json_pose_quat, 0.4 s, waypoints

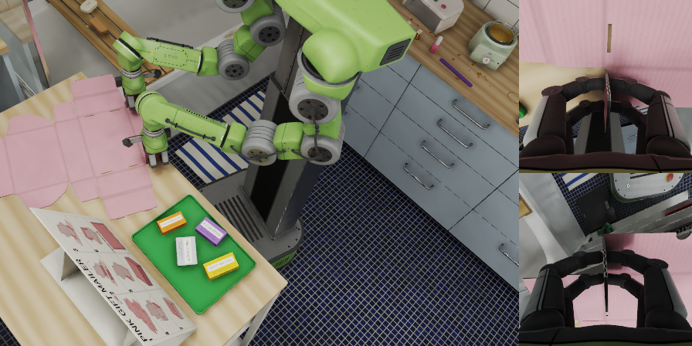R 335 -306 860, 0 0 -100, 13 99 0, 0, tips 18 -8 130, 18 6 131, -18 6 130, -18 -9 131. L 365 -81 860, 0 0 -100, -13 -99 0, 0, tips 18 8 130, 18 -7 130, -18 -7 131, -18 7 130. Base. Camera 674 696 2157, -38 -38 -84, -85 50 15
{"right": {"position": [0.335, -0.306, 0.860], "rotation": [0.001, 0.066, 0.998, -0.001], "gripper": 0.000, "thumb": [0.018, -0.008, 0.130], "index": [0.018, 0.006, 0.131], "middle": [-0.018, 0.006, 0.130], "ring": [-0.018, -0.009, 0.131]}, "left": {"position": [0.365, -0.081, 0.860], "rotation": [0.001, 0.998, -0.064, 0.001], "gripper": 0.000, "thumb": [0.018, 0.008, 0.130], "index": [0.018, -0.007, 0.130], "middle": [-0.018, -0.007, 0.131], "ring": [-0.018, 0.007, 0.130]}, "base": [0.000, 0.000, 0.000]}

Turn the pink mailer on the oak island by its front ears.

{"right": {"position": [0.326, -0.302, 0.859], "rotation": [0.000, 0.083, 0.997, -0.001], "thumb": [0.018, -0.002, 0.126], "index": [0.018, -0.007, 0.123], "middle": [-0.018, -0.006, 0.123], "ring": [-0.018, 0.005, 0.123]}, "left": {"position": [0.365, -0.080, 0.860], "rotation": [0.000, 0.996, -0.085, 0.000], "thumb": [0.018, 0.001, 0.126], "index": [0.018, 0.006, 0.123], "middle": [-0.018, 0.006, 0.123], "ring": [-0.018, -0.005, 0.122]}}
